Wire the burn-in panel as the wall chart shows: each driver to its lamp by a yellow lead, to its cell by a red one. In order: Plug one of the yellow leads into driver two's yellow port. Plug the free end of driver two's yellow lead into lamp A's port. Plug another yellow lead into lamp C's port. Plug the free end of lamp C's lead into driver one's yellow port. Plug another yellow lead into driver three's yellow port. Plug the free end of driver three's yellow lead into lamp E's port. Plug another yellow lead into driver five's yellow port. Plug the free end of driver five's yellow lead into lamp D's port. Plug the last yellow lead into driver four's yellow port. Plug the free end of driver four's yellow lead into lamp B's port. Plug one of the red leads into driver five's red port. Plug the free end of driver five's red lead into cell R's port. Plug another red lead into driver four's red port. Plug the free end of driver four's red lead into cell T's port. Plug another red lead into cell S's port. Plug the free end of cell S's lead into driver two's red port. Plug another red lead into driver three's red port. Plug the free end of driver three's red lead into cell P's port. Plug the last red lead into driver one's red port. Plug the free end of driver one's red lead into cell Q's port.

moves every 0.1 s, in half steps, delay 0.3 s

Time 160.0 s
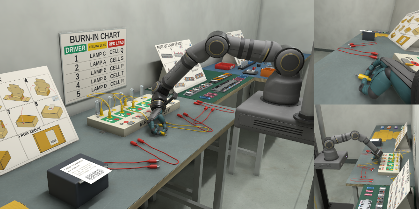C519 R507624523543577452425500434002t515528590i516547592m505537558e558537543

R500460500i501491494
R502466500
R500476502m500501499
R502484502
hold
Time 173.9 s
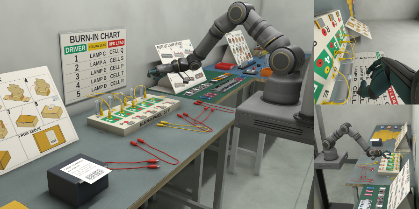C519 R493587602432565535429454446012t514523591i514557591m506536562e584509568

R485500477460524510500
R487498477460524510500
R489498477460524508500
R491498474460526508500
R495498474462526508500
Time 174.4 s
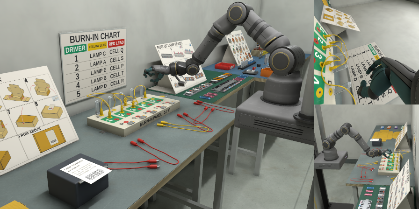C519 R489587597432569527426437476012t514523591i514557591m506536562e583510568

R499500470462526506500
R504498468462526506500
R508500468460528506500
R512498465462528506500
R516500463462528504500
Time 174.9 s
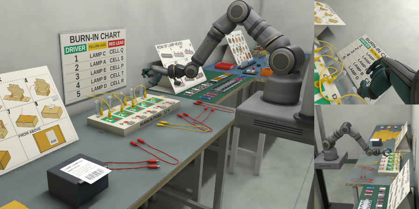C519 R488587591433572519429431509012t514523591i514557591m506536562e583509567

R522500459462528504500
R528498457462530504500
R532500456464530502500
R534498454464530502500
R538500452464532502500
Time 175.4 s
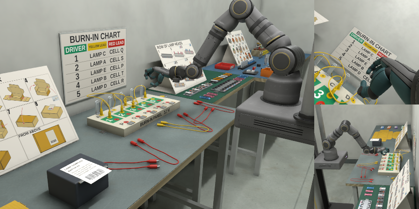C519 R491587582433574512437436543012t514523591i514557591m506536562e583506563

R542500450464532502500
R544500450466532500500
R544500450468534500500
R544500450468534498500
R543500448468536498500
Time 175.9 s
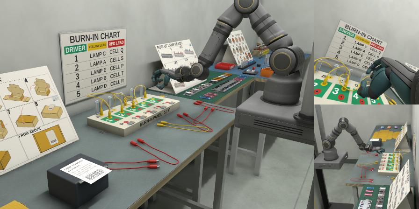C519 R499587572434575507451451572012t514523591i514557591m506536562e585500557

R544502450468536498500
R543510448470536497500
R540528450470538497500
R536548454472538497500
R530572460474540495500e447544513
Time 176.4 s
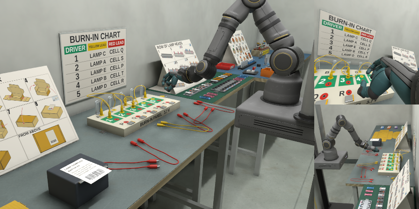C519 R509587561437577506473471592012t514523591i514557591m506536562e588495550

R525586469476540495500
R519592477476540495500
R513586485480536497500
R508572492484528497500
R504556498490518496500
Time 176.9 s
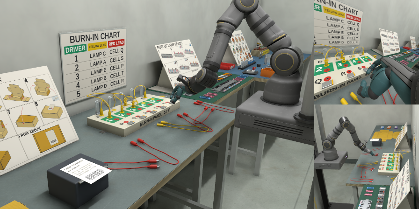C519 R516600552440580508501491600012t514523591i514557591m506536562e580501550

R500538500
R500522502
R500510502
hold
hold
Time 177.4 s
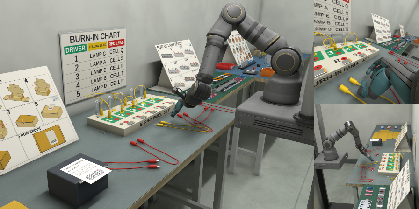C519 R517614550444582510517500599012t514523591i514557591m506536562e571512552

hold
R488508509502504510500
R477518515503506520500
R467528520505508526500
R467532522503508524500
R475532517503506518500
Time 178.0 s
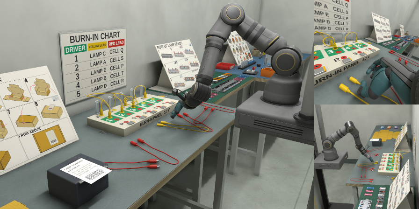C519 R517615550443581510517500598012t514523591i514557591m506536562e570513552

R485530513503504512500
R494522506502502508500
R498514504
R502506510
R503502516
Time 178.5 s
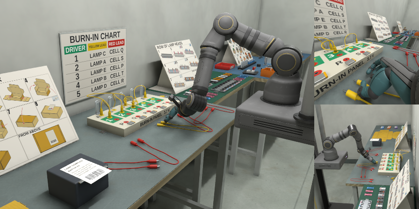C519 R510621554432571516522500597012t514523591i514557591m506536562e564523551

R505502518
R503502514
R502506506
R500510498
R500510494
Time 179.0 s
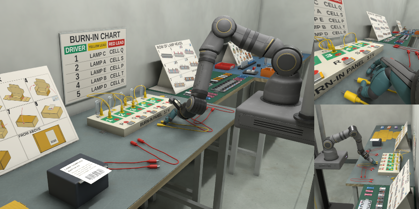C519 R510623556431570517523500597012t514522591i514557591m506536562e564525551

R500508494
R500504498
R500502500
hold
hold
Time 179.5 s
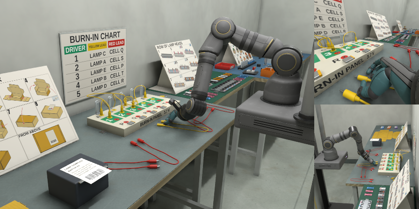C519 R510625556431570516523500597012t514522591i514557591m506536562e563526551

hold
hold
Rt500502500i500497500
R500498500t500504500i500495500
hold
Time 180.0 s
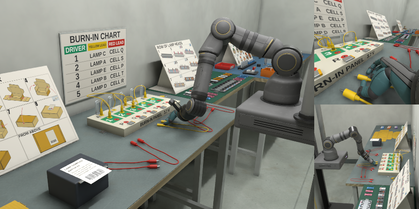C519 R510625556431570516523500597012t514523591i514557591m506536562e563526551

Rt500504500i501495500
R500498502i500495500
Ri500495500
Rt500498500i501495500
Rt501505497i502493496m500500499
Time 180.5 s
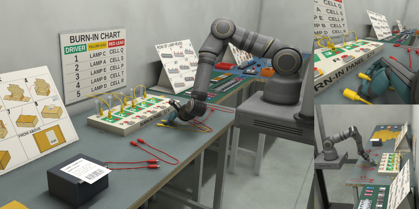C519 R510625556431570516523500597005t515527591i515551592m506536562e563526551

Rt502515492i503486491m500500497
Rt503521487i504482486
R500494502t503520488m500500497
R500488502m500500497
R502478502t502516492i503485490
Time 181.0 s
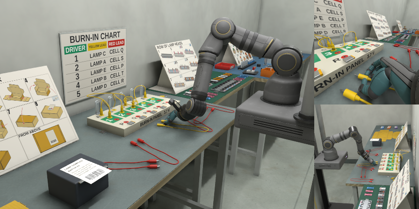C519 R510625556431570516523500597002t515527590i516547591m506536561e563526551

R502470500t502512494i503488493m500500497
R500462500t501510496i502490495
R500458500i502490494m500500497
R500462502
R500468502
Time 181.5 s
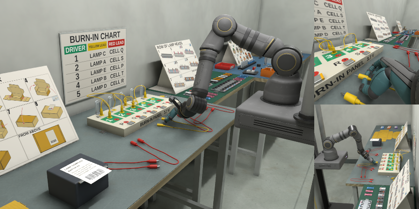C519 R510621556431570516523500597001t514528590i515547592m506537556e564524551

R500478502m500501498
R500484502
hold
Rt503511494i500489493
hold
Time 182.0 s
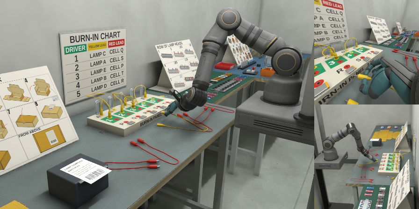C519 R510615556431570516523500597002t514528591i518547592m506537553e567517551

Rt503512494
hold
hold
hold
R500486502498496496500e510488509
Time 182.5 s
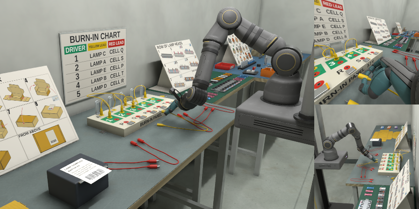C519 R510614556431570516523500597002t515528590i515547592m506538553e568517551

R498470504498492490500t501510495i502490494
R497444512495484482500t501509496i502491495
R495422520495478474500
R491404530497472470500
R488396539496468466500t501508496
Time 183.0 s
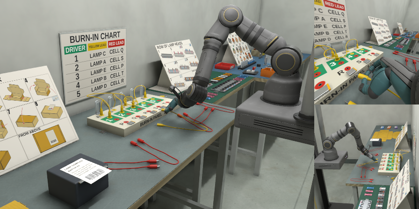C519 R510611556433573514520500598002t515528590i516547592m506538553e569515552

R486404547498468466500i500492495
R485418553500468466500t502508496
R483444555502468466500
R483468555502466464500
R483486555504466464500
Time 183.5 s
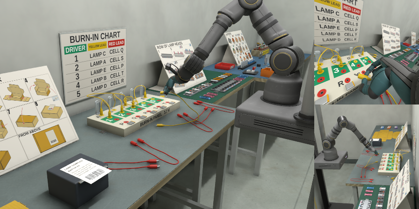C519 R508592563450586500499500600002t514528590i515547592m506538553e585498553

R483494555506466466500
R483498555508468466500t501509496
R483500553510468465500i502491495
R485500553512468467500
R485500553514468467500
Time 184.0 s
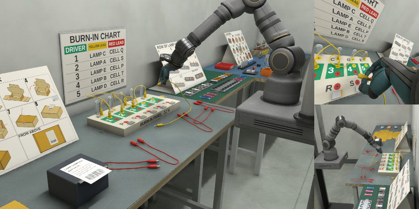C519 R505587574475596493475500597002t515528590i515547592m506538553e590496556

R485498553517468469500t501510495
R484500551517468469500
R484500551519466469500
R484500551519466471500t501511494i501489493
R484500551521468473500t501512494i501488492
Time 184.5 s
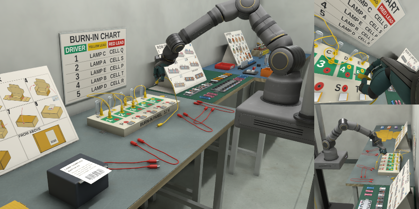C519 R503587585500600500453500588002t515528590i517547592m506538553e587502562

R486500549523468473500t502513493i502487491
R486500549525468475500
R486500549525468475500
R486502549527468477500i503487492
R486502549527468479500
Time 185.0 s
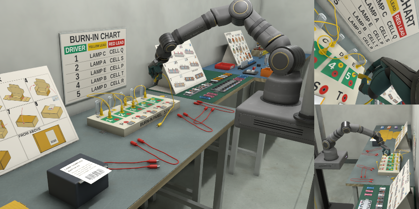C519 R500587597520597517433501575002t515528590i516547592m506538553e582508565

R488504547529468481500
R488508547529468481500
R490526539531468482500
R492544532531468482500
R495564520531468484500
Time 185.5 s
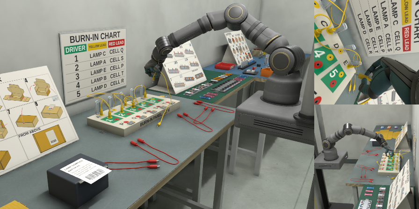C519 R497587608528586541418500557002t515528590i515547592m506538553e579513566

R499574514529470487500
R500572506524476491500e480536503
R502562502516484495500
R502544500508492498500
R502528500504496500500
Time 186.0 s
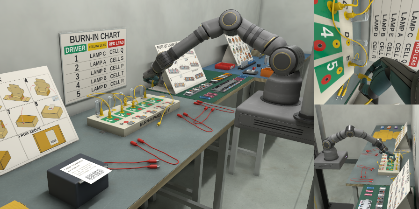C519 R496598614526571566407501536002t515528590i515547592m506538553e574519566

R500514500
hold
hold
R502498502
hold
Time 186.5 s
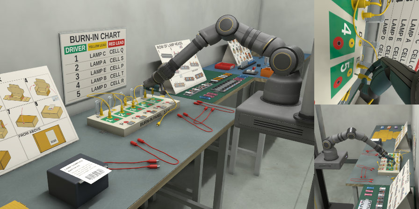C519 R496606614523567571405500531002t515528590i515547592m506538553e572524567

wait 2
R500502500502500498500
R502504498504500498500
R502510498
R502512500
R502514500502500500500
R502512500
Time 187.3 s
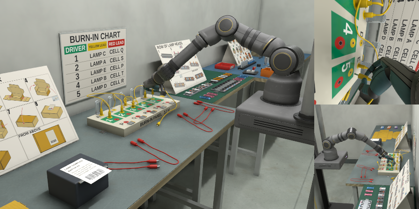C519 R496606614524565572405500531002t515528590i515547592m506538553e571524566

R500512500
R500512502
R500512502
R502510502
hold
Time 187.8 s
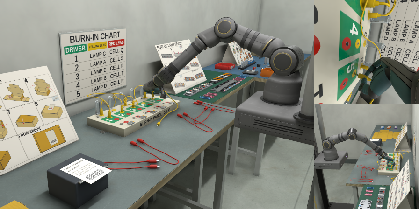C519 R496609614524564573405500531002t515528590i515547592m506538553e570526566

hold
hold
R502508500t502515492i504485490
R502510500t502519489i504482486
R502512500t503520488i505481485
R502512502
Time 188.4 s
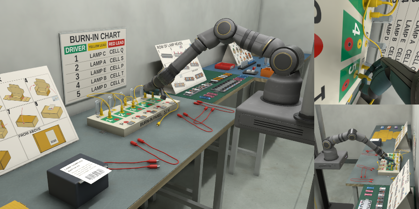C519 R496610614524564573405500531002t515528590i515547592m506538553e570527566

R504512500
R504512502
hold
hold
hold
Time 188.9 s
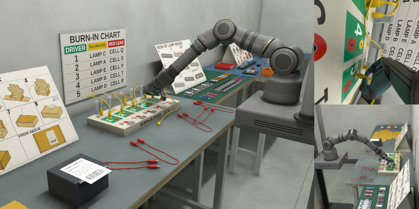C519 R496611614523564573405500531001t514529590i515547592m506538553e570528566

hold
hold
hold
R504512500
R504514500
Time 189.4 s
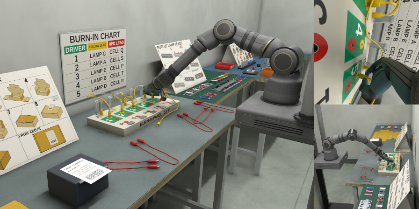C519 R496612614523564573405500531001t514529590i515547592m506538553e570528566

R504518500
R504518500
R504520500
R504520502
hold
hold
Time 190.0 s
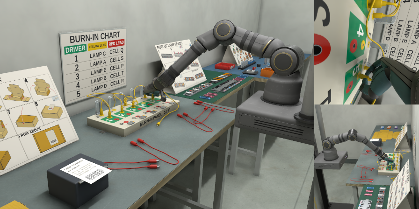C519 R496613614523564573405500531001t514529590i515547592m506538553e569529566

R504506500
R502500500
R502494500
R502492500
R502490500
hold
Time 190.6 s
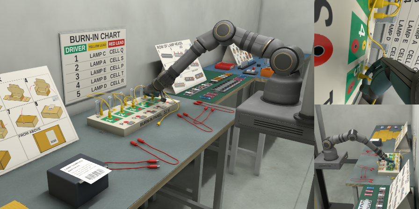C519 R496613614523565573405500531001t514529590i515547592m506538553e569529566

hold
hold
R502502500
R502508500
R504514500
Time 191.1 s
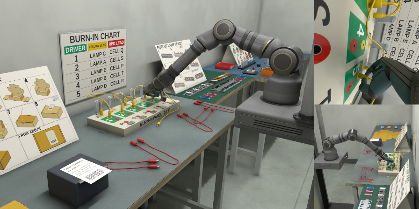C519 R496612614524565573405500531001t515529591i515547592m506538553e569528566

R504518500t502517490i504484489
hold
Rt503518489i504482487
Rt504520488i505480485
hold
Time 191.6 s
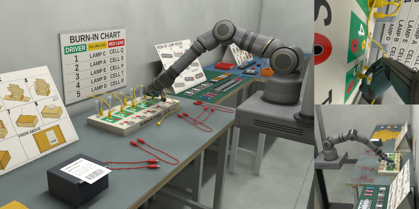C519 R496613614523564573405500531001t514529590i515547592m506538553e569529566

hold
R502508500
R502502500
hold
R502502500
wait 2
Rt502511495i502489494
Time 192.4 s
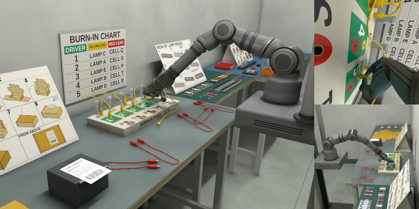C519 R496613614524564573405500531001t514529590i515547592m506538553e569529566

Rt500500499i500499500
Rt500499500i500501500
Rt499498500i498501500
Rt500498500i500502499
Rt500497500i499502499
Rt500493500i499509498m500499504
Rt500495500m500499506
